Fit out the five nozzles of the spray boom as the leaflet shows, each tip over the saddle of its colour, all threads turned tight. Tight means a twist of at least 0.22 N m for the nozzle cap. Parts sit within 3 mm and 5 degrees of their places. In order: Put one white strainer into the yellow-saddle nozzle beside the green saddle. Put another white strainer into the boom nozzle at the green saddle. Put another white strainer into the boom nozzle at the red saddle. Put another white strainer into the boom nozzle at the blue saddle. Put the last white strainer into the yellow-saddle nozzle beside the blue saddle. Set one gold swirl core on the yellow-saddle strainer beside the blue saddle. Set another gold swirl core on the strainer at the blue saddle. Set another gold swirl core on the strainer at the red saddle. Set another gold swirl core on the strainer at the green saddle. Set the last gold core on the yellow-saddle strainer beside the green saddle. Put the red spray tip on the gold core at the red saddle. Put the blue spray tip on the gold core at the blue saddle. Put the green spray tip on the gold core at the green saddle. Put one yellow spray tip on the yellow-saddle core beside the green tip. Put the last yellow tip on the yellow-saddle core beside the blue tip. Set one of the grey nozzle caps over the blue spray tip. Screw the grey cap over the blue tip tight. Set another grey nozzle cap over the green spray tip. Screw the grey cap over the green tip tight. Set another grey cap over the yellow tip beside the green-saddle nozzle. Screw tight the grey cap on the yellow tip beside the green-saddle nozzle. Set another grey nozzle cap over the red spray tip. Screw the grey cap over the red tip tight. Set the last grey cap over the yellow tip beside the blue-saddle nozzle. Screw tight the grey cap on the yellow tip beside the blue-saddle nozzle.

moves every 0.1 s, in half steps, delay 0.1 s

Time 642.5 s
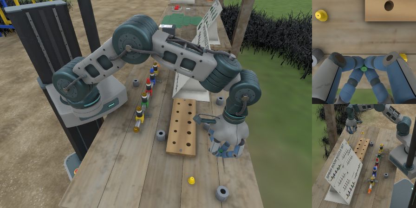C541 R550634341501600499582500558009t500487657i514500656m500515658r486500657e485544358

R428478579
R428478579
R428478579
R428478579
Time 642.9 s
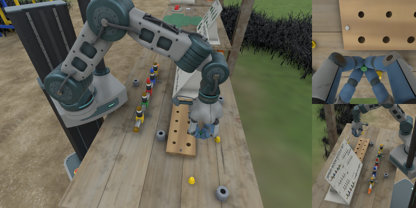C541 R533629359501600499582500558009t500487657i514500656m500515658r486500657e467530366

R428478579
R428476579
R430476577
R431478579
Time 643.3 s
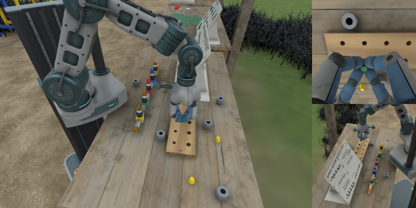C541 R518624375501600499582500558009t500487657i514500656m500515658r486500657e454523371

R431478579
R430478580
R428476579
R430476580
